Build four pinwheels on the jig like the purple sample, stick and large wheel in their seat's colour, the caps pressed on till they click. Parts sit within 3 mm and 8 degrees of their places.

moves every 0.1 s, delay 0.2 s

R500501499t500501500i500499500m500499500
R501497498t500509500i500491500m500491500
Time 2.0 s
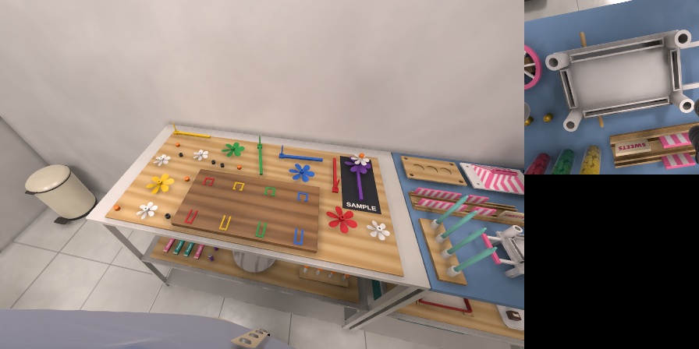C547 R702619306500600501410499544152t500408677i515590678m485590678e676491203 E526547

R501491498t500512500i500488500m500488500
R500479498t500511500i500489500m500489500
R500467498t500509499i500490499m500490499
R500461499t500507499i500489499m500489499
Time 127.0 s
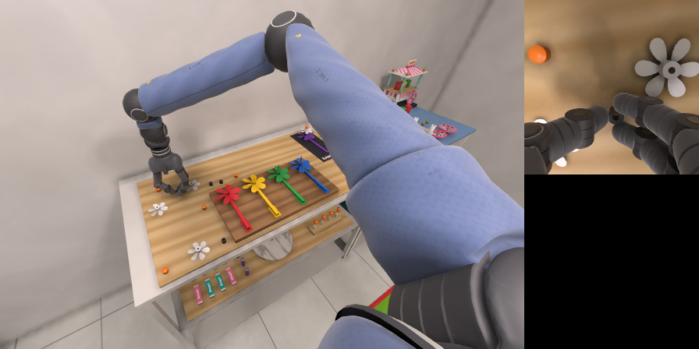C542 R416654397498600500597501526003t500486677i515511678m485512678e519528388 E472541

R558474493
R558475493
R556476493499500498500
R550481494
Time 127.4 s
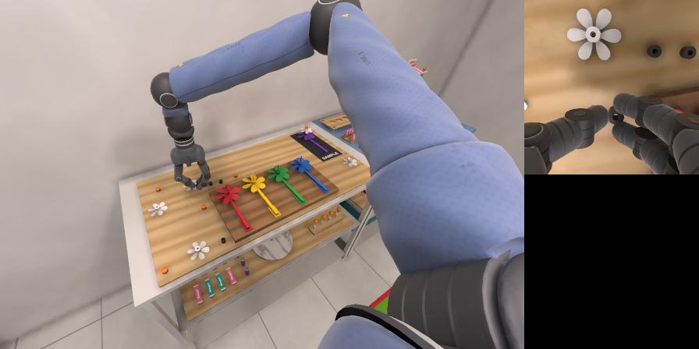C542 R436644395498600501597502526003t500486677i515511678m485512678e543519389 E472541

R541488495e538491494
R527497496
R514503497
R504505498
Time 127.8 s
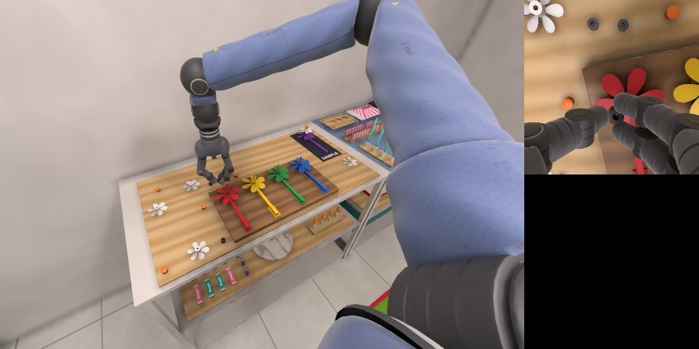C542 R458635393498600500597501526003t500486677i515511678m485512678e564514387 E472541

hold
hold
hold
R500501499
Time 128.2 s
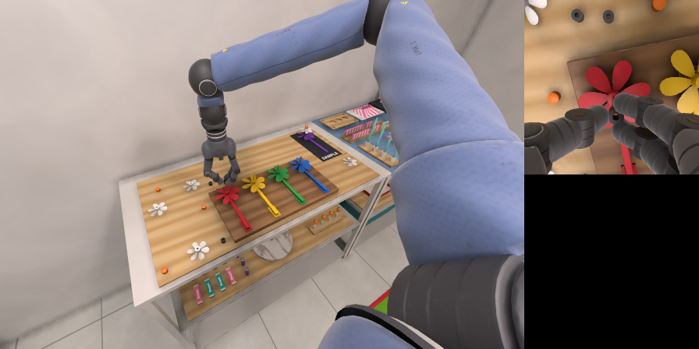C542 R464636392499600500597501526003t500486677i515511678m485512678e567515386 E472541

R499504498
R498510498
R499514498
R500510499
R500504499501500501500
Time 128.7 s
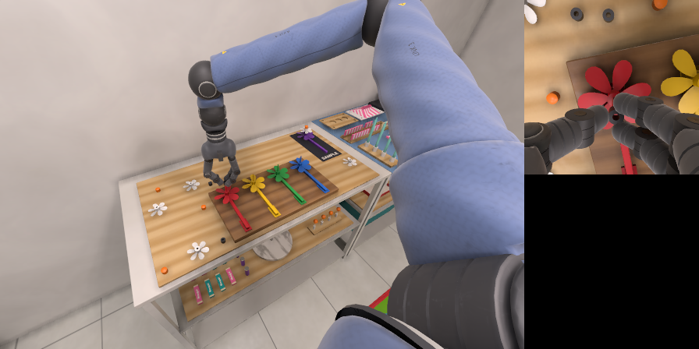C542 R464638392500600500597501526003t500486677i515511678m485512678e566516387 E472541

hold
hold
R499499499
hold
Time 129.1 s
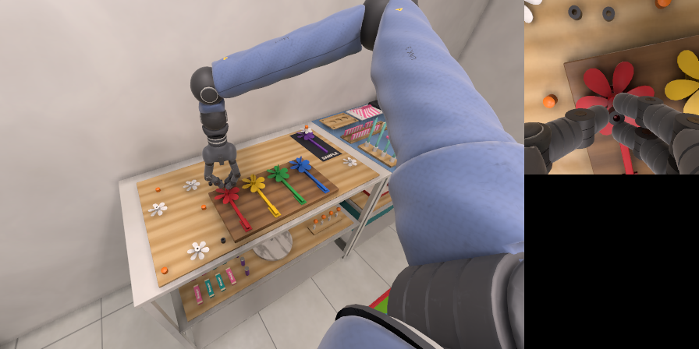C542 R464640392499600500597501526002t500486677i515511678m485512678e566518387 E472541

hold
R499499499
hold
hold
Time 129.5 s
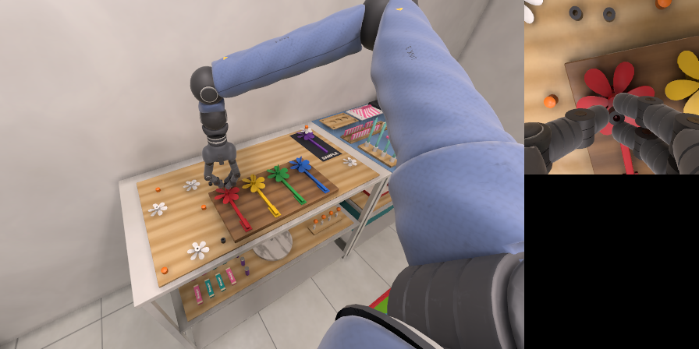C542 R464640392499600500597501526002t500486677i515511678m485512678e566517387 E472541

hold
hold
R499497499
R499494499
R499495498
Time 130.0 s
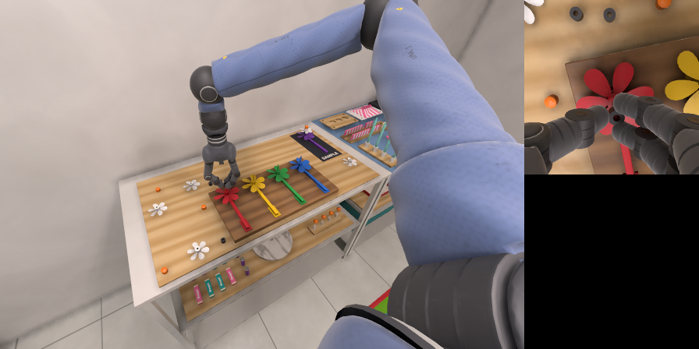C542 R464640392499600500597501526002t500486677i515511678m485512678e566517387 E472541

hold
R500504498
R500506499
R500505499
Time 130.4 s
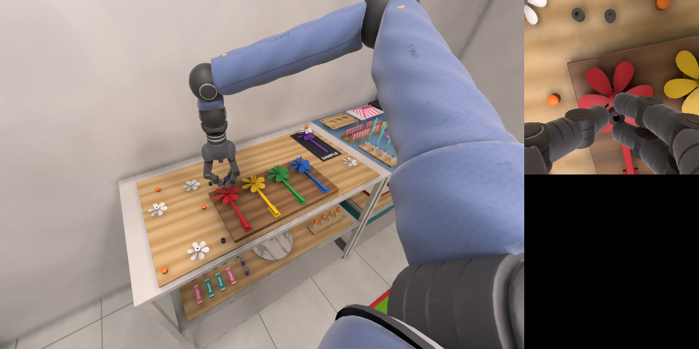C542 R464638392499600500597501526002t500486677i515511678m485512678e566516387 E472541

hold
hold
hold
hold
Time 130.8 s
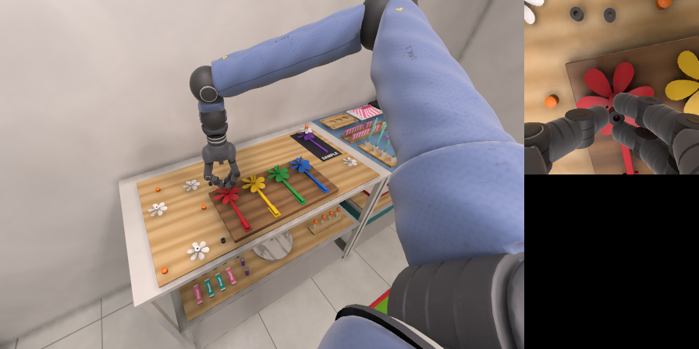C542 R464640392499600500597501526002t500486677i515511678m485511678e566517387 E472541

R500501498
R500502498
hold
hold
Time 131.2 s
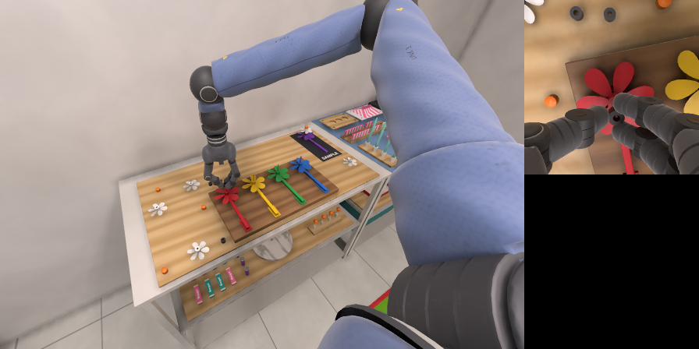C542 R464640392499600500597501526002t500486677i515511678m485511678e566517387 E472541

hold
hold
R500506499
R500513499
R500515499
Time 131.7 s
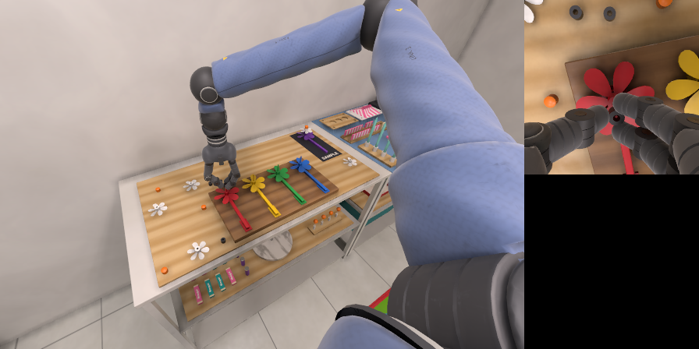C542 R464640392499600500597501526002t500486677i515511678m485511678e566518387 E472541

R499513499
R499507498t500500499i500501500m500501500
Rt500497500i500505500m500504500
R500500498t500495500i500507500m500506500
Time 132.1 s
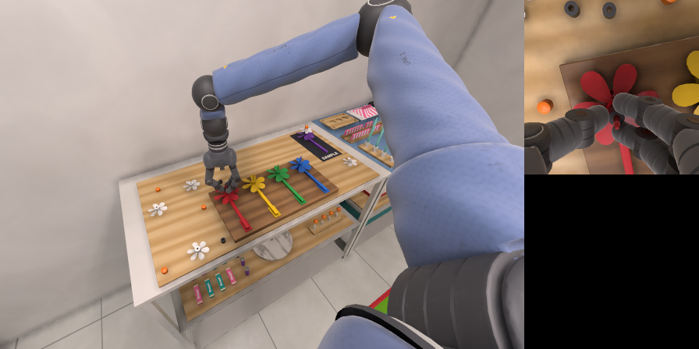C542 R464646392499600500597501526002t500486677i515511678m485511678e565521388 E472541

Rt500495500i500507500m500506500
Ri500506500m500505500
Rm500504500
hold
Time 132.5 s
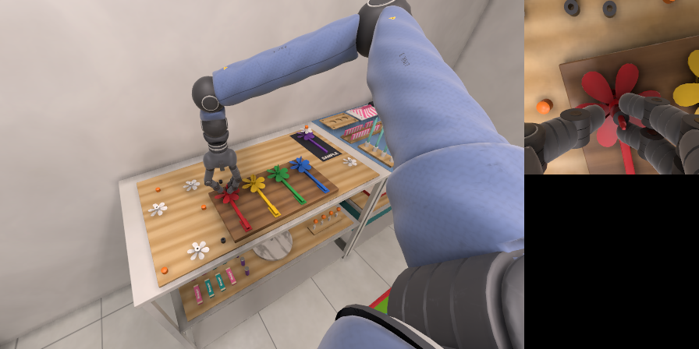C542 R464646391499600500597501526013t500482676i515517678m485517678e565521389 E472541

R500499499
R500494499e501494498
R500488499t500497500i500503500m500503500
R500480499m500503500
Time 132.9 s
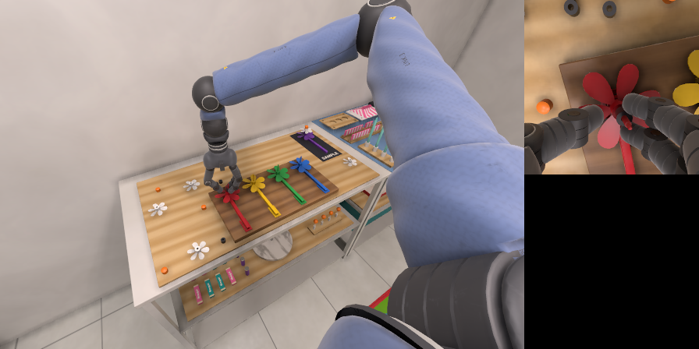C542 R464646391499600500597501526017t500481676i515520678m485520678e565521389 E472541

R500476500500500499500i500503500m500503500
R500479500i500501500m500501500
R499486500i500499500m500499500
R499494499
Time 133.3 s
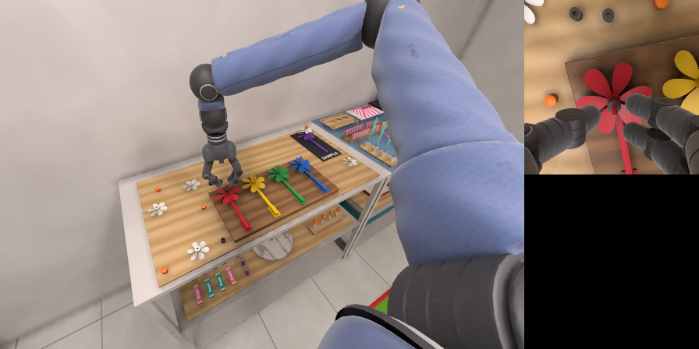C542 R464637392499600500597501526022t500478676i515523678m485523678e566516387 E472541

R500498499
Rm500499500
hold
R499500498
R499499495500503500500
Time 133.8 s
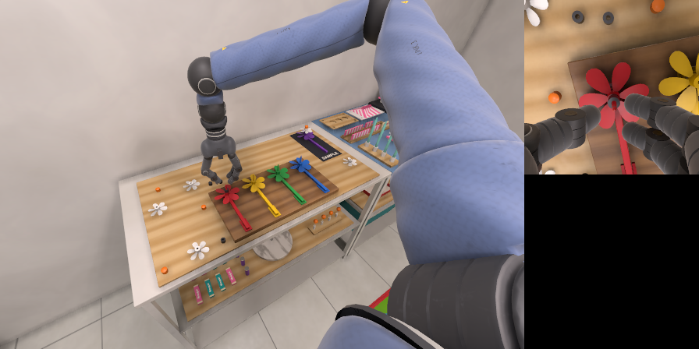C542 R464635392499600500597500526021t500478676i515521678m485522678e567514386 E472541

R500498489500508500500
R502504477500521500500e503504501
R502511464500533500500t500501500i500499500m500499500e501509503
R502516458501538500500t500503499i500498499m500498499e499514505
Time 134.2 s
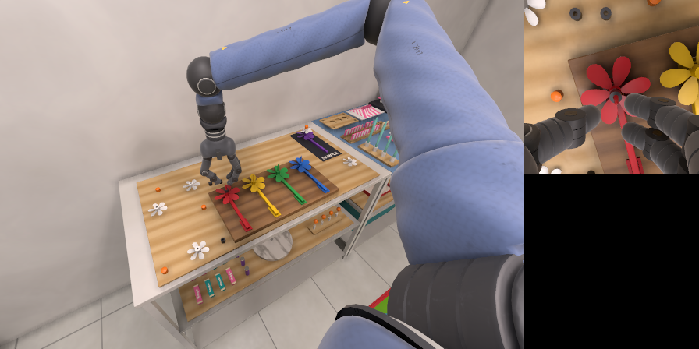C542 R464634389499600500599501517021t500478676i515521678m485521678e567515386 E472541

R502517457501539500500t500501500i500499500m500499500e498514505
R502517458500539501500t500503499i500498499m500497499e496514504
R501517459500538501500t500507498i500495499m500494499e495514505
R502516459500538500500t500499501i500500501m500500501e491513505
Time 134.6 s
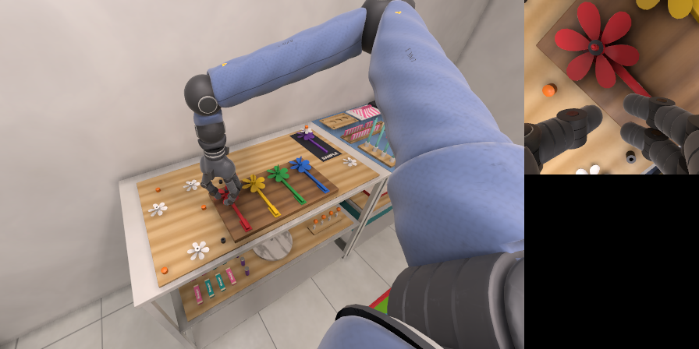C542 R465641372499600501593501463018t500480676i515520677m485520678e566519388 E472541

R502517459500538500500i500501501m500502501e488514505
R502518459500538500500e486515505
R502517464500532500500e485513504
R501514476500521500500t500499500
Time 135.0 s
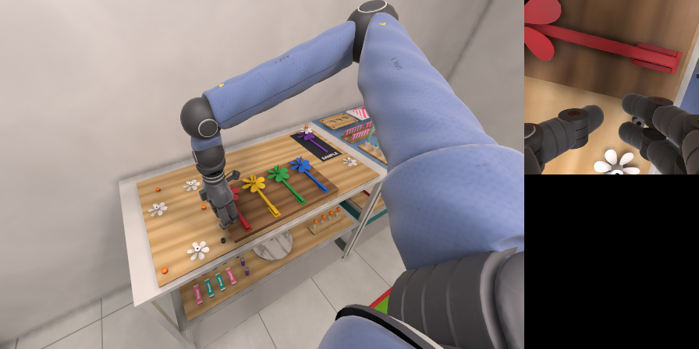C542 R466648355499600502559502419017t500480676i515519678m485519678e560525390 E472541

R500509488500511500500
R500505495
hold
hold
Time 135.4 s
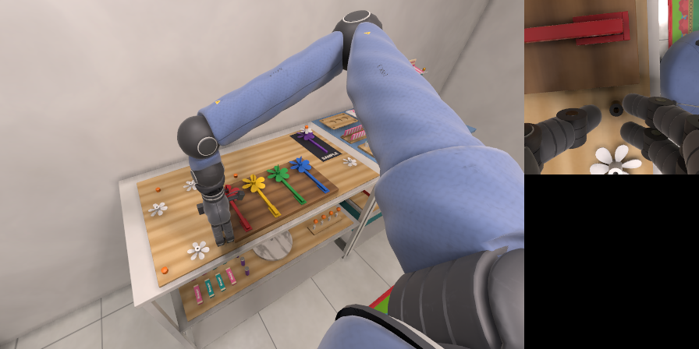C542 R466653347500600502534502406019t500479677i515520678m485520678e554529392 E472541

hold
hold
R499507498
R499514497
R499516497
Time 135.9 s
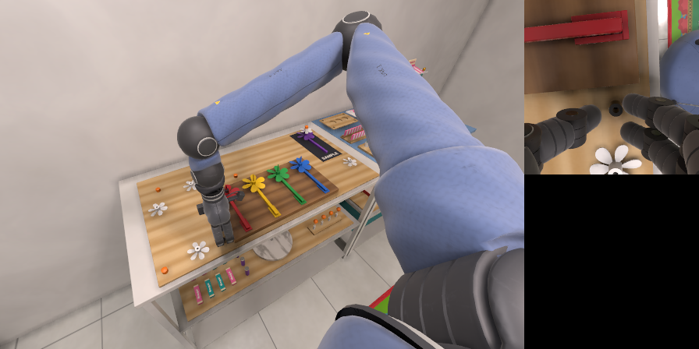C542 R466653347500600502535502406019t500479677i515520678m485520678e554529392 E472541

R500514498
R500508499
R500503499
hold
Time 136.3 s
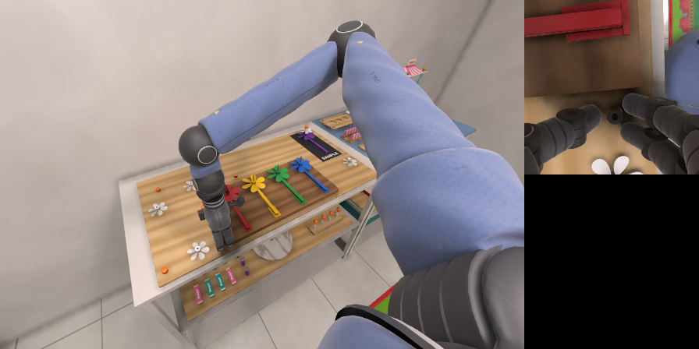C542 R466659346500600501535501406019t500479677i515520678m485520678e553534393 E472541

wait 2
R500500499t500504500i500496500m500496500
Rt500505500i500495500
Rt500505500m500495500
Rt500505500i500495500m500495500
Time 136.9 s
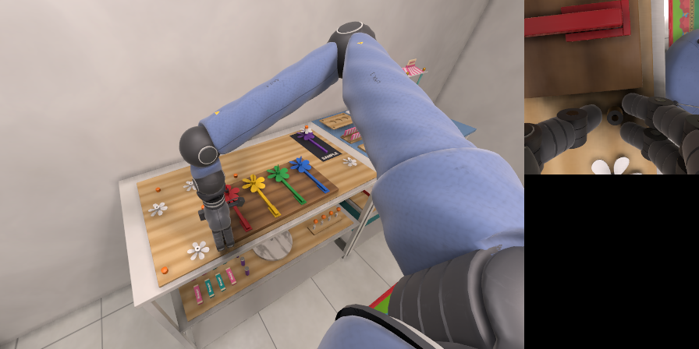C542 R466659346500600501535501406016t500480677i515518678m485519678e553534393 E472541

Rt500505500i500495500m500495500
Rt500505500i500495500m500495500
Rt500500499i500495500m500500499
Rt500501500i500499500m500499500
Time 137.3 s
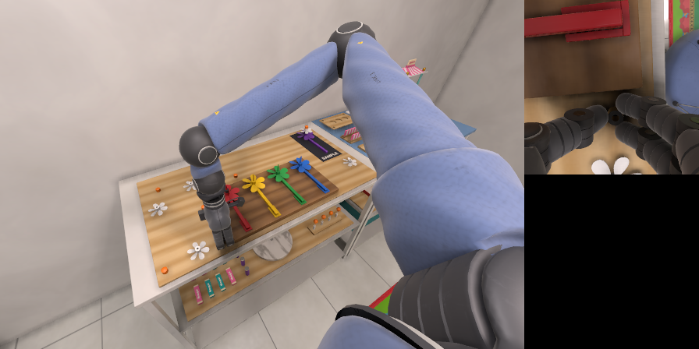C542 R466659346500600502535502406005t500486677i515513678m485514678e553534393 E472541

Rt500502499i500499499m500498499
Ri500500499
Rt500503499
hold
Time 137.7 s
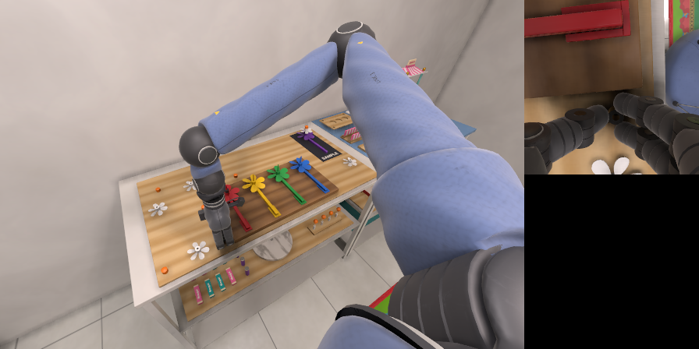C542 R466659346500600502535502406004t500486677i515511678m485513678e553534393 E472541

hold
R500491499
R501480502500498500500e513483497
R505467515500489500500e527474494
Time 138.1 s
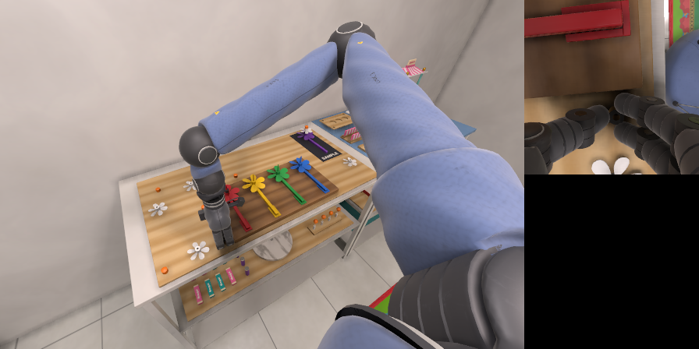C542 R466659346500600502535501406004t500486677i515512678m485513678e553534393 E472541

R511461528500479500500e539469490
R515468539499472500500e541462486
R517479544499468499500e537468486
R517486547500467499500e538490491
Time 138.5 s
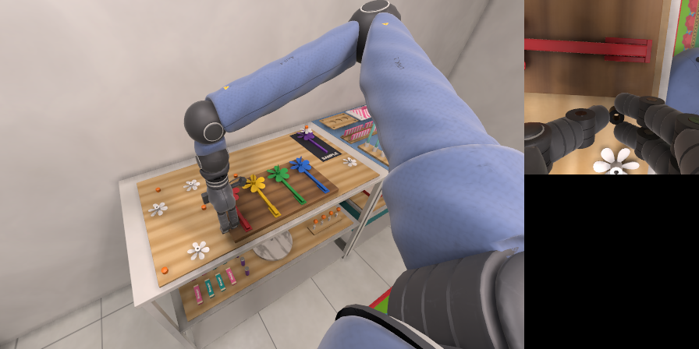C542 R470645355499600502553502416004t500487677i515512678m485513678e562524390 E472541

R517489546500467500500e537502493
R518490546500467500500e532501493
R518489546500466499500
R517489546501465499500
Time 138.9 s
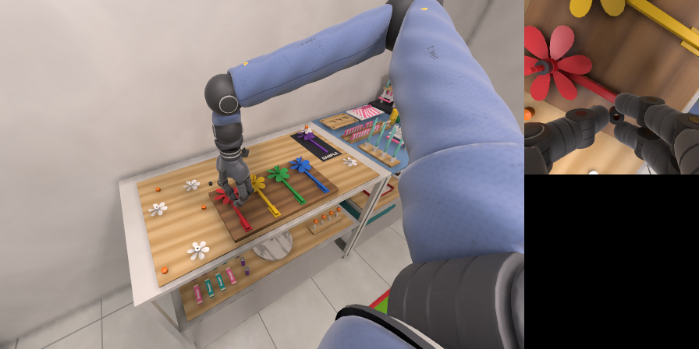C542 R477639375499600500587501450004t500487677i515512678m485513678e577517385 E472541

R517490546501465500500
R518492546500466500500e514496494
R516495543500469499500e509496496
R511501530501478499500e504498498
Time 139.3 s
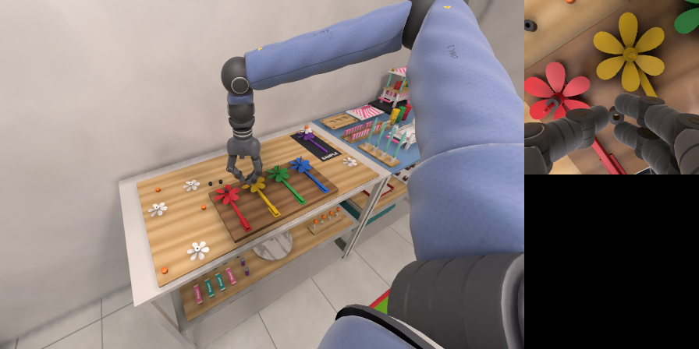C542 R485635395499600499600501498004t500487677i515512678m485513678e587516382 E472541

R505507515501488500500
R502506504501495500500
hold
hold
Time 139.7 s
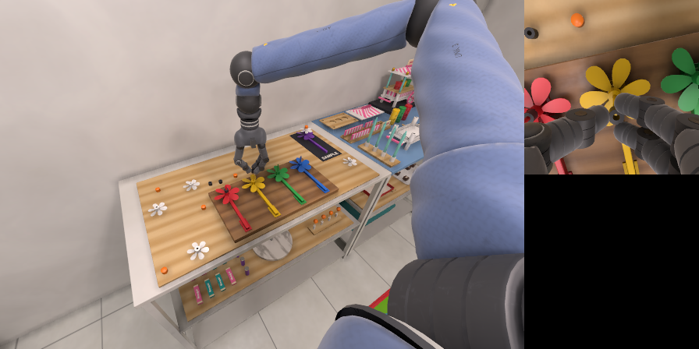C542 R489635406499600499597501526004t500487677i515512678m485513678e589515381 E472541

hold
R498502498501500500500
R498505498
R498510498
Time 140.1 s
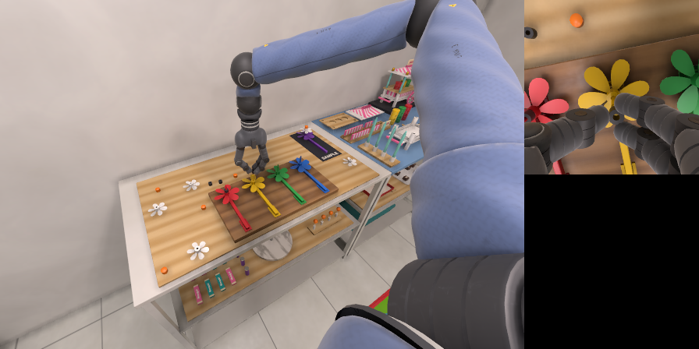C542 R489635406499600500597501526004t500487677i515512678m485513678e589516381 E472541

R499514498
R500510499
hold
R500500498500500501500
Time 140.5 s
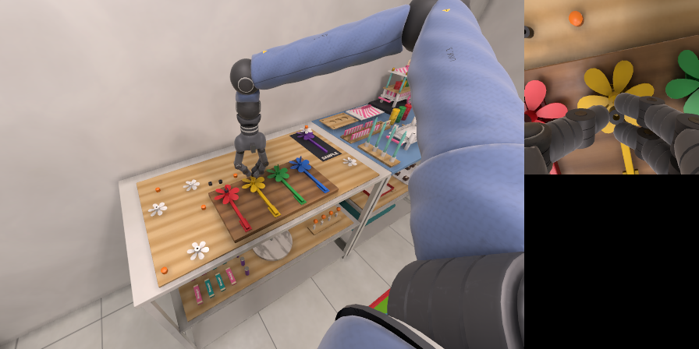C542 R489640406500600500597500526004t500487677i515512678m485513678e588518382 E472541

hold
hold
R499506499
R499513499
